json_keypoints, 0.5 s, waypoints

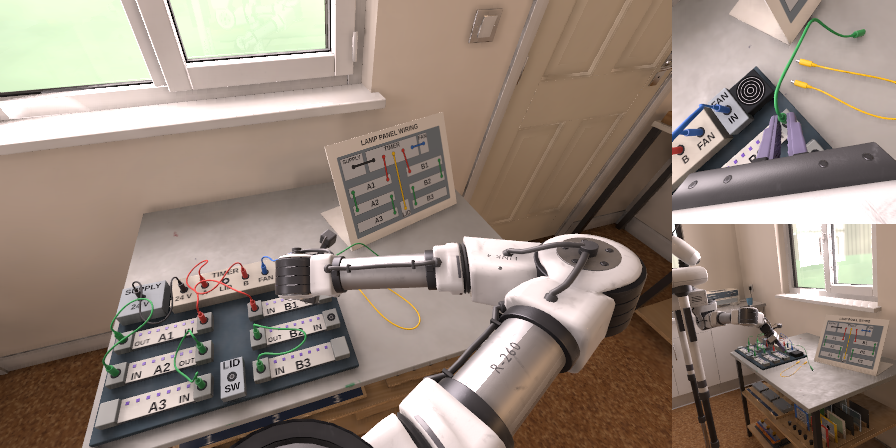R 652 -108 87, 49 -29 -82, -50 -86 0, 10. Base. Camera 249 -23 659, 70 -20 -69, -28 -96 0
{"arm": {"points": [592.9, -73.5, 186.0, 659.7, -94.7, 87.4, 644.5, -120.7, 87.4]}, "base": [0.0, 0.0, 0.000]}

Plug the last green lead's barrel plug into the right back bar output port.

{"arm": {"points": [593.2, -71.3, 185.0, 657.5, -96.9, 86.4, 647.4, -114.2, 86.4]}}
